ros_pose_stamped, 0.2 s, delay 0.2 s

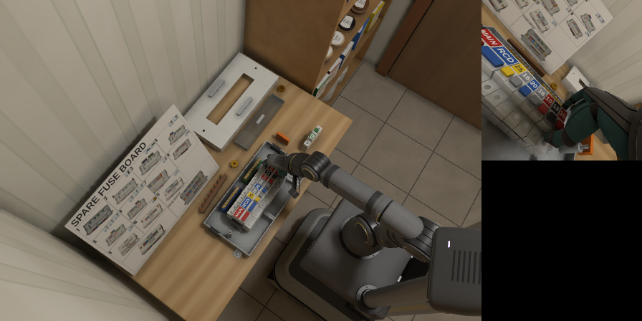R 404 41 67, 1 -1 -100, 100 -1 1, 26, tips 12 12 104, 13 63 105, 6 37 53. Base. Camera 249 482 1290, 19 -31 -93, -81 -58 3
pose: {position: {x: 0.4038, y: 0.0405, z: 0.0674}, orientation: {x: 0.710, y: 0.704, z: -0.002, w: 0.008}}
gripper: {position: 0.0262}
thumb: {thumb_x: 0.0123, thumb_y: 0.0115, thumb_z: 0.1044}
index: {index_x: 0.0130, index_y: 0.0634, index_z: 0.1052}
middle: {middle_x: 0.0055, middle_y: 0.0372, middle_z: 0.0535}
base: {forward: 0.0000, left: 0.0000, turn_left: 0.000}

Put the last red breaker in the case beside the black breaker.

pose: {position: {x: 0.4033, y: 0.0402, z: 0.0724}, orientation: {x: 0.710, y: 0.705, z: -0.002, w: 0.007}}
gripper: {position: 0.0111}
thumb: {thumb_x: 0.0130, thumb_y: 0.0168, thumb_z: 0.1040}
index: {index_x: 0.0131, index_y: 0.0593, index_z: 0.1049}
middle: {middle_x: 0.0055, middle_y: 0.0373, middle_z: 0.0535}
